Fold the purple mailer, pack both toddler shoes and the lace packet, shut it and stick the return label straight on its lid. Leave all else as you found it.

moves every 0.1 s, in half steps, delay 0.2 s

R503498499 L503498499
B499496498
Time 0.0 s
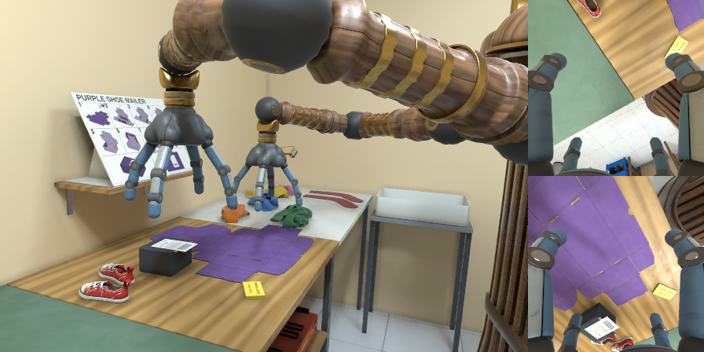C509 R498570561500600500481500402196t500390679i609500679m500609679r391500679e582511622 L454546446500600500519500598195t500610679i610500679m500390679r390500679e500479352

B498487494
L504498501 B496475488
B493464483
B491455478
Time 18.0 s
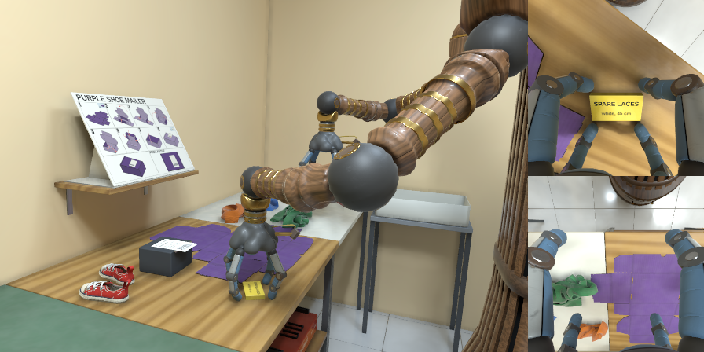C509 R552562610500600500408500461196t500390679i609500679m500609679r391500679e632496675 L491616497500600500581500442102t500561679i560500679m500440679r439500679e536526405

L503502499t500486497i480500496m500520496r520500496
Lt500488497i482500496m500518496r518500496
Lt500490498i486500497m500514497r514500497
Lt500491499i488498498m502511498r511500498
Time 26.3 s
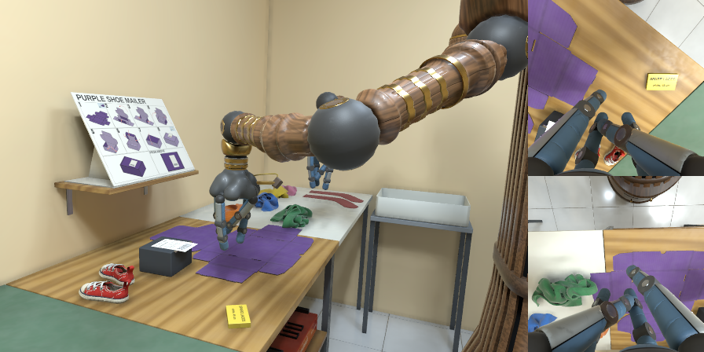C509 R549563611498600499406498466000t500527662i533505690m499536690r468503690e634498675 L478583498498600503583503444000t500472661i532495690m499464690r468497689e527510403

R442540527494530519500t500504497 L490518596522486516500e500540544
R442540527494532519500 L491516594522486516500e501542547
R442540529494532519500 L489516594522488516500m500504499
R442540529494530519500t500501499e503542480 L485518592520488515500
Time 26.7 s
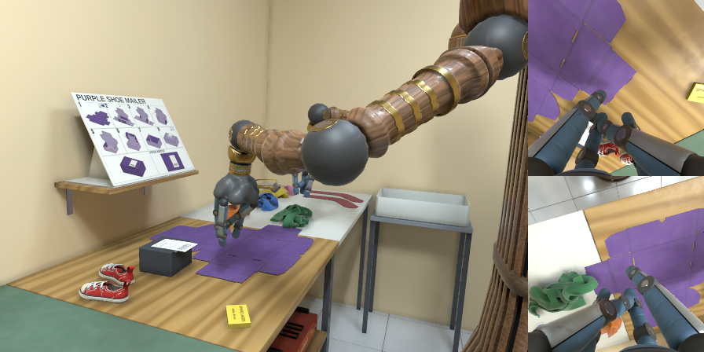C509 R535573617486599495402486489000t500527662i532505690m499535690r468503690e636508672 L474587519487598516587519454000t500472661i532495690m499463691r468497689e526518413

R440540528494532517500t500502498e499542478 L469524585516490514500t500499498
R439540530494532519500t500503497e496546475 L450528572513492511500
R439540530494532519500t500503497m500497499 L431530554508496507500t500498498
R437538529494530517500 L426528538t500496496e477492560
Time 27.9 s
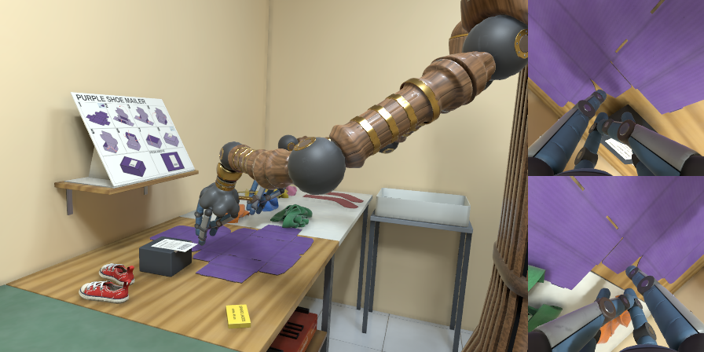C509 R491598637460592497415464538000t500526662i532505690m499535690r468503690e622525658 L455598549472592529587537468000t500472659i532495690m499465690r468497689e523526435

Lt500499499
Lt500501501m500503500
R499500497t500504496 Lt500499499m500504499
Lm500505499
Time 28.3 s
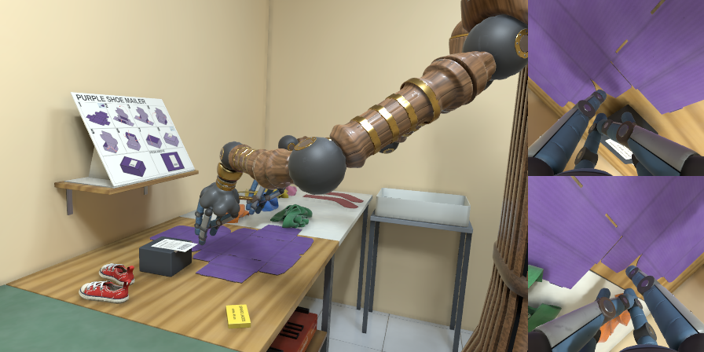C509 R491598637459591498415463538000t500526662i532505690m499535690r468503690e622526658 L455597549472591529587537468000t500472660i532495690m499461691r468497689e523526435

Rt500505496 Lt500499499m500506499
Lt500500501m500503500
Rt500501499 Lm500504499
R501498498t500502498m500498500 Lt500499499
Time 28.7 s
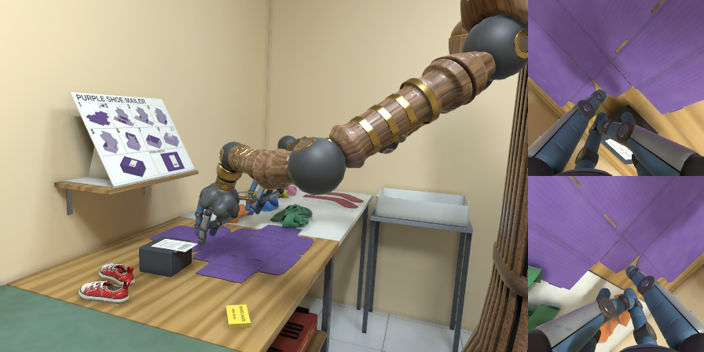C509 R490598637459591498415463538000t500528661i532505690m499535690r468503690e622526657 L455598549472591529587537468000t500472660i532495690m499463691r468497689e523526435

R501512498 L503512499t500497497m500504499
R501536496 L503538499m500504499
R503552497m500496499 L501554498t500499499
R503554499 L501554498t500499499
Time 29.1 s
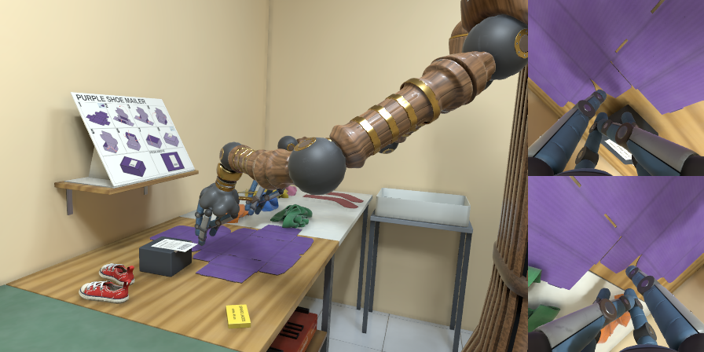C509 R490600637459591498415463538000t500527661i532505690m499537691r468503690e622527656 L455600549472591529587537468000t500472660i532495690m499464690r468497689e524528436

R503544499e492514487 L503542497e506514513
R503528499e492506493 L503528499e501506509
R502516501m500498499 L503518499t500499499m500503499
R503516499t500502498 L503516499
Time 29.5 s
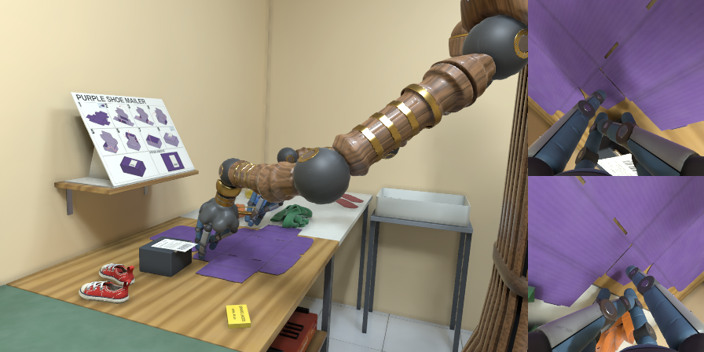C509 R490611636460591498415463537000t500527661i532505690m499535690r468503690e621531653 L455611549472592529587537468000t500472660i532495690m499464690r468497689e525532438

R503512499 L503512499m500502500
hold
Rr497497501 Lm500501500r498502501
R499510497498500499500 Lm500504499
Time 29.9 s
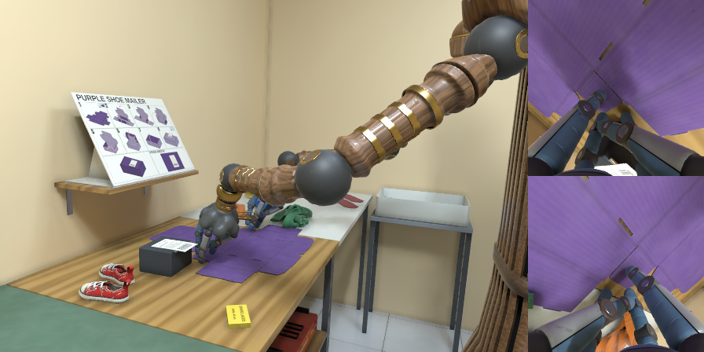C509 R491613637459591498415463537000t500528660i532505690m499535690r470506689e621532653 L455613548472591529587537468000t500472660i532495690m499464690r470495689e526532438

Rr496496501 Lt500500499r496503501
R504508493m500498500r495496501 L507506498m500503499r495504501
R514504490r494496501 L516504495
R524500487r494495501 L524500491t500497498r494506502
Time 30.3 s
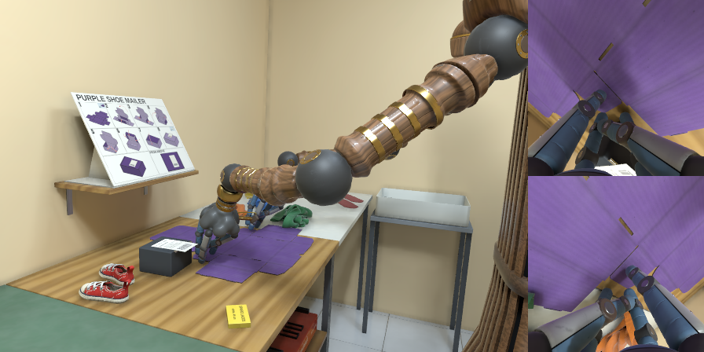C509 R491613637459591499415463538000t500528660i532505690m499535690r471505689e621532653 L455613549471591529587537468000t500472660i532495690m499464690r471494689e526532439

R530498485r494492502 L530496487
R535498478m500498500 L535496478r494509502
R541498472r495492501e527510503 L543498473t500500499e517508468
R551500462e535512502 L550502464t500499499m500502500r495507501e522510459
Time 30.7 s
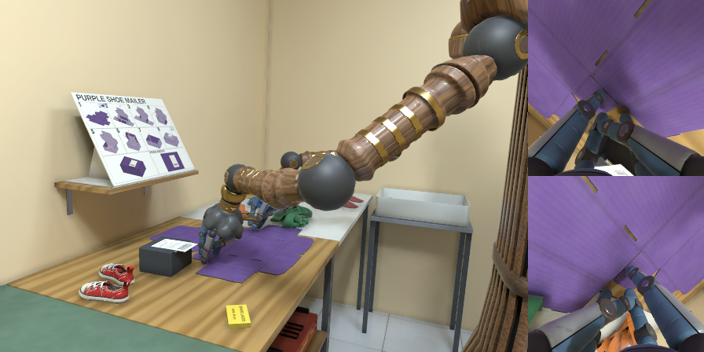C509 R494613635459591499415463537000t500528660i532505690m499536690r469507689e625534653 L459613547472591529587537468000t500472660i532495690m499464690r468494690e528534435

R559502457m500496499r497493500e543518498 L559502457e533516454
R565502452r498494501e546520495 L565502452t500502502e538518450
R565502452e544520494 L565504452t500499499e538516450
R565504452e544520494 L565504452t500499499m500503499e538514452
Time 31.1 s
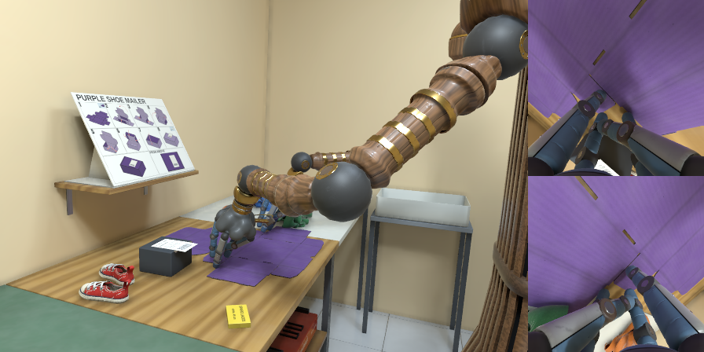C509 R505613628459591498415462537000t500528661i532505690m499537690r466503690e635537654 L470612540471591530587538468000t500472660i532495690m499463690r466497690e534537425

R565504452e543520491 L566504455t500496496m500504499e540512452
R565504452m500498500r500494500e543518491 L565504452r497505500e541510453
R565504452e541516491 L565504452t500500501m500502500e541508453
R563504452r500494499e539514490 L562502454t500502502r498505500e541504455
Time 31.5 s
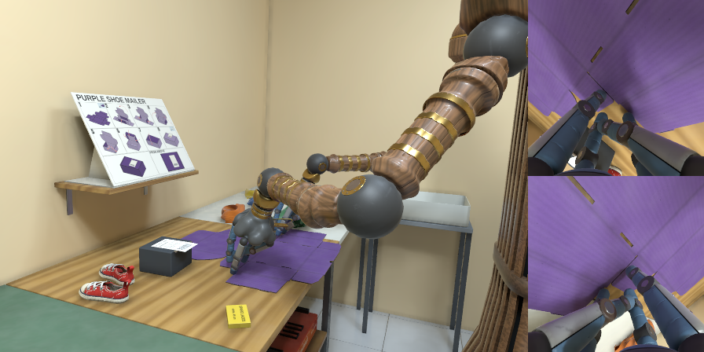C509 R519613618458591499415462537000t500528661i532505690m499536690r466503690e647541653 L484612530471591530587538468000t500472660i532495690m499464690r466497690e544541413

R558504454m500495499e537512491 L559502457t500500499r498504500e537502460
R550502464 L550502464t500498498m500504499r499503500e531498466
R539502473r499496500 L539502473t500499499m500505499r500503500e522498474
R525502483t500501499m500496499r498497501 L525502481t500497498e512498485
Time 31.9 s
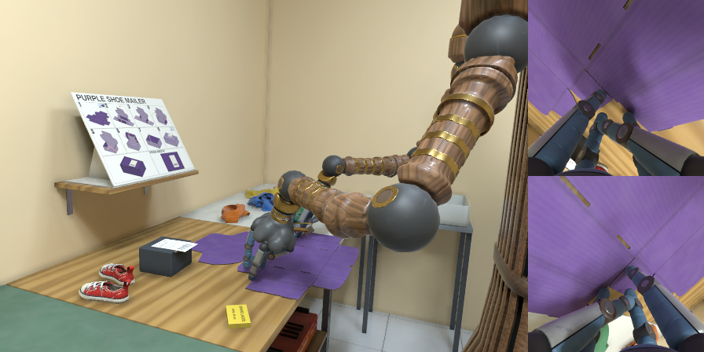C509 R533613607458591498415462537000t500528661i532505690m499536691r468502689e659545650 L498613519471591530587538468000t500473660i532495690m499463691r467498689e556542400

R512502489 Lt500497497m500503499r500502500
Rm500497499r499497501 L503502497t500499499r501502500
Rt500501499 Lt500499499
Lm500501500r498502501
